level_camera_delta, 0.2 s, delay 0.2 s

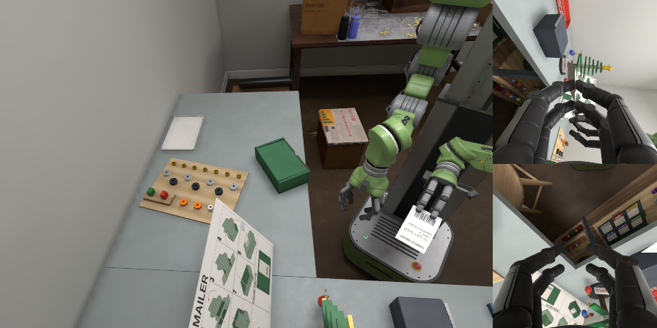R 273 696 442, -12 98 -13, 76 1 -65, 35, tips 18 -25 147, 18 25 147, -18 25 147, -18 -25 147. L 454 686 411, -64 17 -75, -11 -99 -13, 0, tips 19 5 146, 18 -5 145, -18 -5 145, -18 6 145. Base. Camera 852, -6 73 68, 100 8 0

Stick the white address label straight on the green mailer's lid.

R496502502500500499499t500500500i500500500m500500500r500500500 L495501502500500499500t500485492i500521488m500520489r500479488 B509428430
